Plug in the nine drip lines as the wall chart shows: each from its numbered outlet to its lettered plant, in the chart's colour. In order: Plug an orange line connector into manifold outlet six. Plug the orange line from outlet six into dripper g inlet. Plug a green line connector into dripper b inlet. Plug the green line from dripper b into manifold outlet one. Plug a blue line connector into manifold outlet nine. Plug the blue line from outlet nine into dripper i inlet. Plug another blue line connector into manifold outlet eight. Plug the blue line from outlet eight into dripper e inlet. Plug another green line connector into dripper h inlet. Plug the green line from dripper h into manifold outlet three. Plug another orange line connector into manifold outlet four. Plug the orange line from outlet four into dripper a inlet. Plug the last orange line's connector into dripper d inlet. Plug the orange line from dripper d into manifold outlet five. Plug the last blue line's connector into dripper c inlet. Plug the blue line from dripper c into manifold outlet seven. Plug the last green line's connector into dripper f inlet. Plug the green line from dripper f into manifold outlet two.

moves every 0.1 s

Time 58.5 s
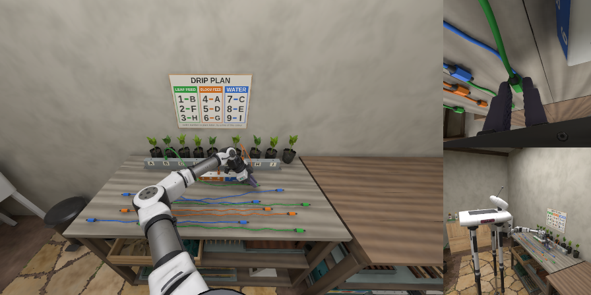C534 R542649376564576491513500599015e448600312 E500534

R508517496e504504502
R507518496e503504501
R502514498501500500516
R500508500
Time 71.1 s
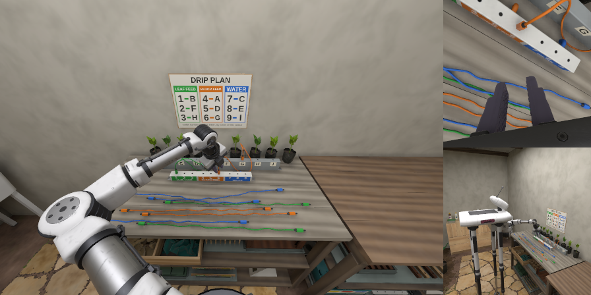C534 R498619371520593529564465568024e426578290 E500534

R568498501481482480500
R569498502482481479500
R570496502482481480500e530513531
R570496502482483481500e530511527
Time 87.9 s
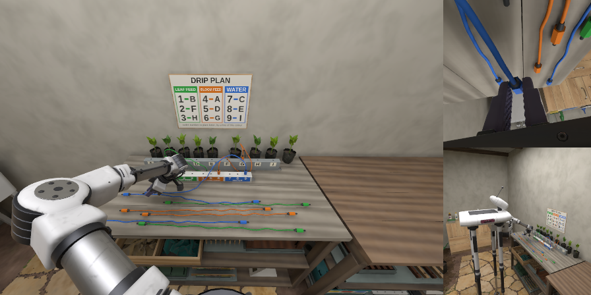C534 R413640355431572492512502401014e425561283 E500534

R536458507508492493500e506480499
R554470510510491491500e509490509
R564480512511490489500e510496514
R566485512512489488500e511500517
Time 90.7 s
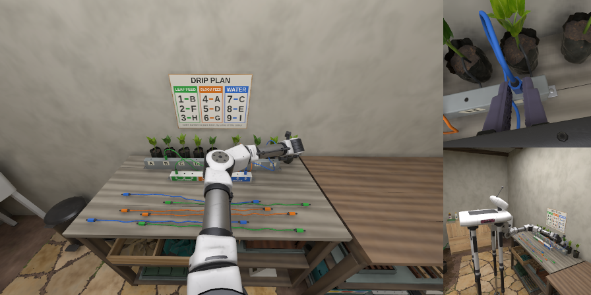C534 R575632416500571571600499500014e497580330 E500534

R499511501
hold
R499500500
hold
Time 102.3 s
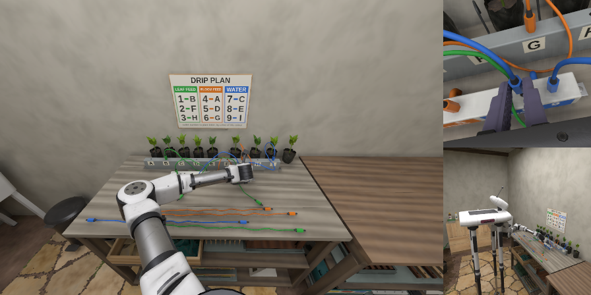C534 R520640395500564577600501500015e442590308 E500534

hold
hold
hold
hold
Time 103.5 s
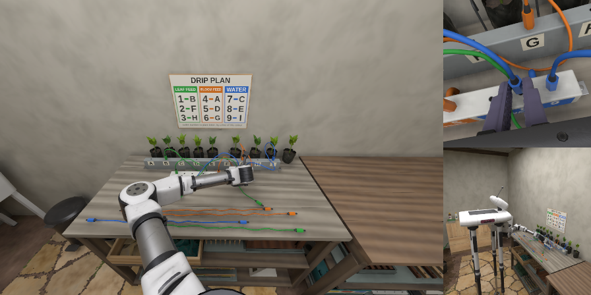C534 R520643395499563577600501500015e442592308 E500534

R499509500
R500510500
R500507500
hold
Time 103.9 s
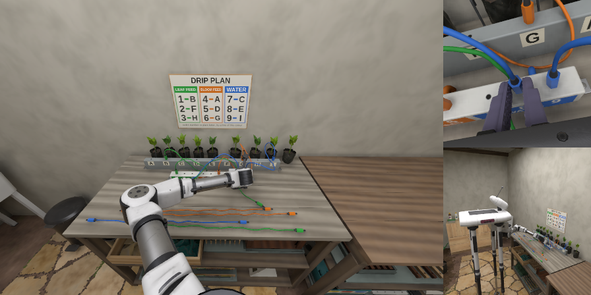C534 R520645395499563578600501500015e443595308 E500534

R500504500
hold
R500504500
R500507500e501499501
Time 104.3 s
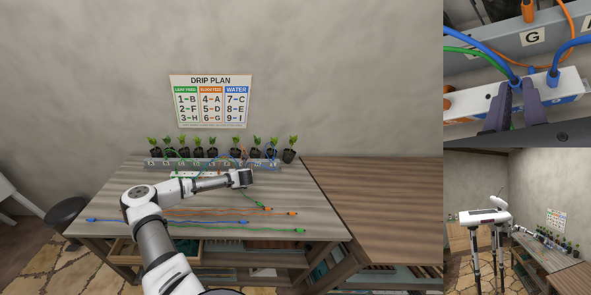C534 R520646395499563578600501500015e443595308 E500534

R500511500
R500513500
R500515500
hold
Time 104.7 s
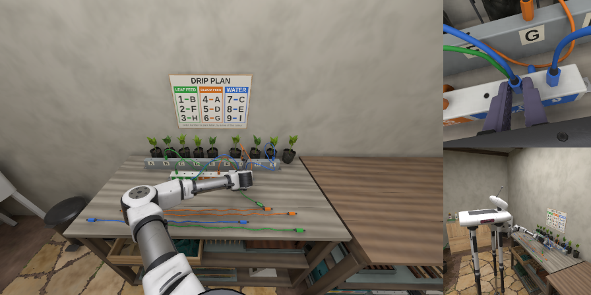C534 R520647396499561579600501500015e443596308 E500534

R500510500
R500505500
R500500500
R500499499
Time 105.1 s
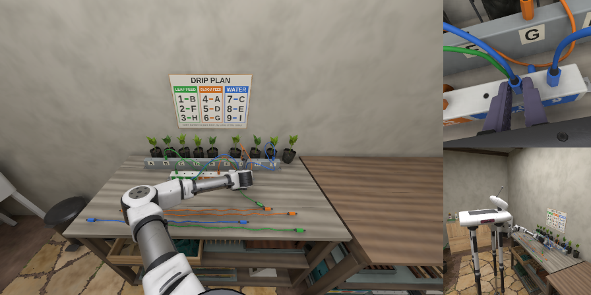C534 R520647395499563578600501500015e443595308 E500534

hold
hold
hold
R500499499500500500512
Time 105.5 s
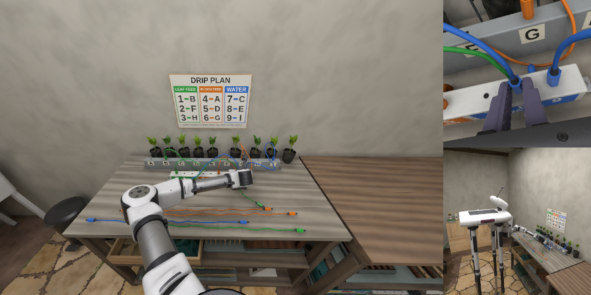C534 R520647395499563577600501500015e443595308 E500534

hold
hold
hold
hold
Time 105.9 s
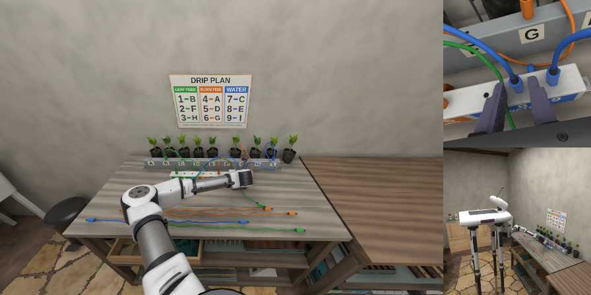C534 R520647395499563578600501500027e443595308 E500534

hold
R500494496
R500484487e493489496
R500472476500500500497e491483494
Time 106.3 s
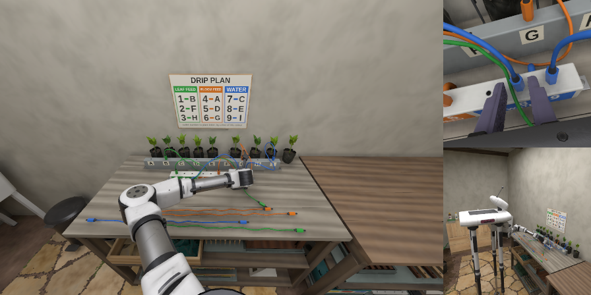C534 R520644393499563578600501500027e442593307 E500534

R499461466e488476491
R494455461496503503500
R483455460489507509500
R467464467484511513500
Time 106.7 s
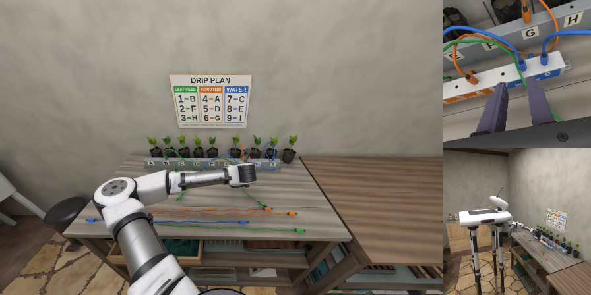C534 R517626377499568573600507495024e435579301 E500534

R449477478481513515500e474456461
R437489488479514516500e477463460
R431495495478515517500e484473467
R430498499478516518500e491478476
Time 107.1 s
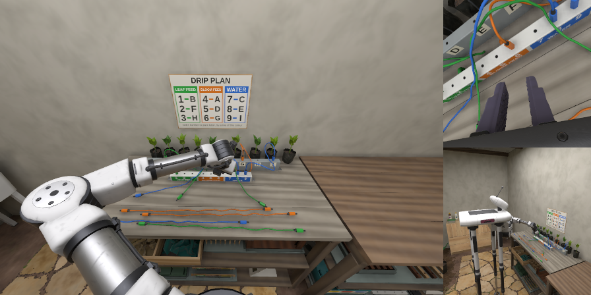C534 R492619370494586551592524470024e425564285 E500534

R430499500477517519500
R430499499476517519500
R430498499476516519500e505486501
R430498499477516519500e508485505
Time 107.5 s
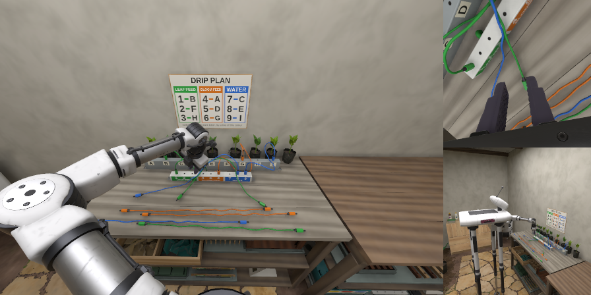C534 R462619369479595522573530439024e425557282 E500534

R430496500477516519500e510487508
R429496500477516519500e510491510
R428495501478516519500e510493511
R428499502479516519500e509497511
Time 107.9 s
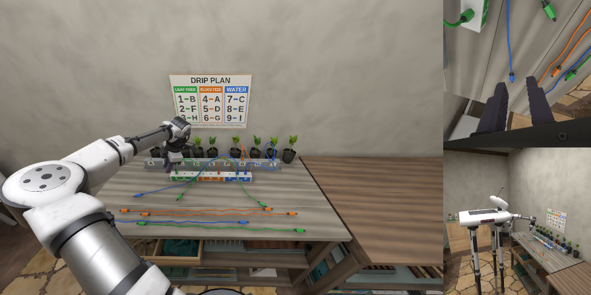C534 R432617368457590498549521415024e429553285 E500534

R430505502480515518500e507503512
R439519502482514517500e504512513
R454538502483513515500e504521517
R472551502487510511500e504528519
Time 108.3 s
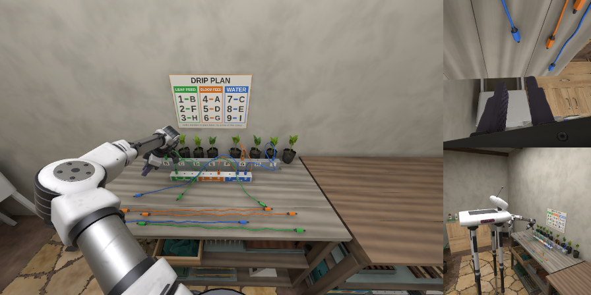C534 R406625368436575485527503404024e431558291 E500534

R489555502494505506500e502529514
R498547501
R501534501501501501500
R501520500
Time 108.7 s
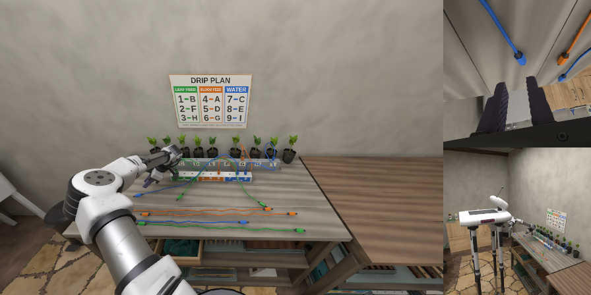C534 R403645368431571484522499403024e432569296 E500534

R501509500
hold
hold
R492503497500497500500
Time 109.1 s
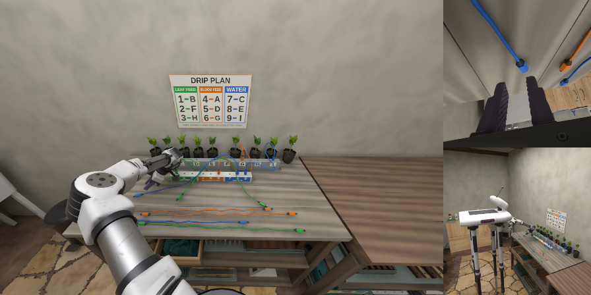C534 R403647369431571484522500402024e431570296 E500534

R484507493500494500500
R478513491500491500500
R478517490500490500500
R483519493
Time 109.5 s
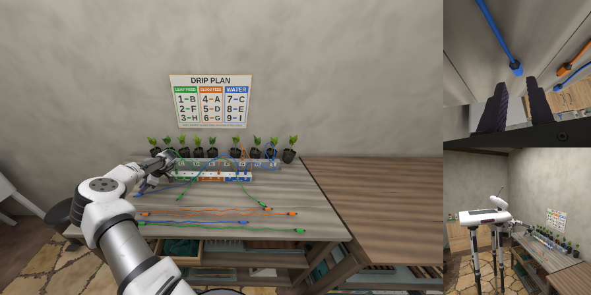C534 R395652365434571476534500406024e431575296 E500534

R490519496500498500500
R496515498
R499510500e502504503
hold
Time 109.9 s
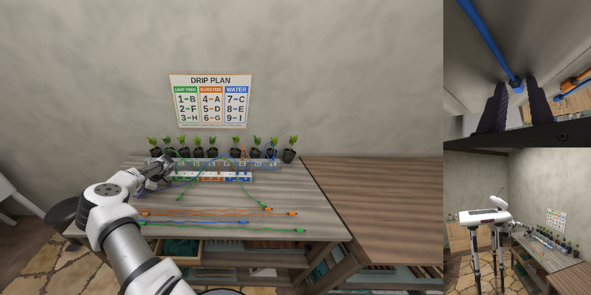C534 R392658364434571475536500407023e431579297 E500534

R500502500
hold
R500502500500500500476
hold
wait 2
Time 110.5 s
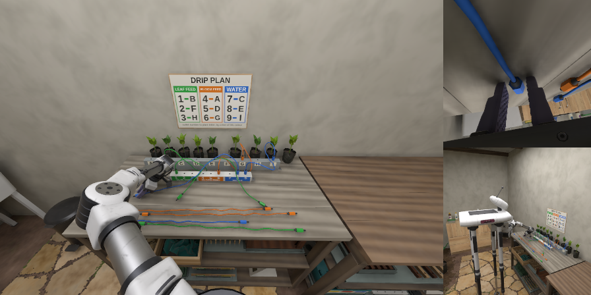C534 R392658364434571475535500406018e431579297 E500534

hold
hold
R501499499
R502495500
R503489501
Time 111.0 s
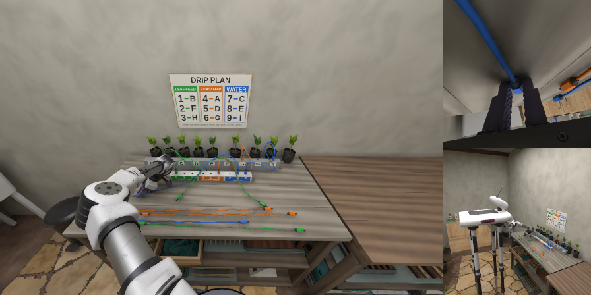C534 R392657364434571475536500407015e431578297 E500534

R504483501
R503482501
R503485502
R502491501
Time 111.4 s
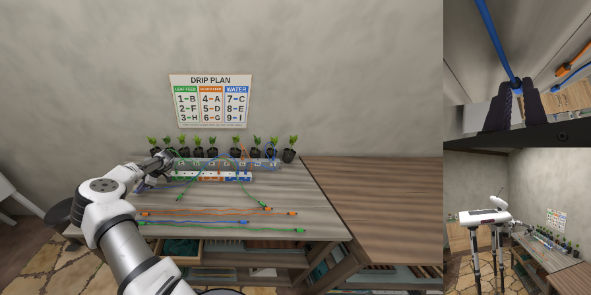C534 R394650364434571475535500407015e431575296 E500534

R501496500
hold
hold
hold
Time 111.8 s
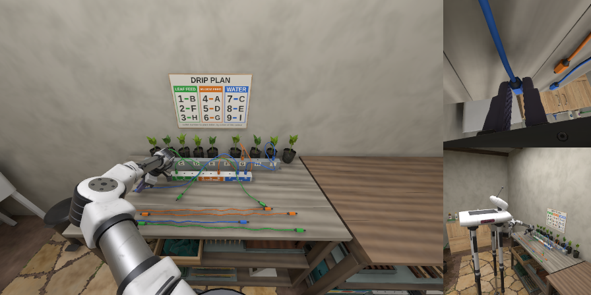C534 R394649364434571475536500407015e431574296 E500534

R500487500
R500471500e500480496
R501454500502499499500e500470493
R505445502505497497500e499469489
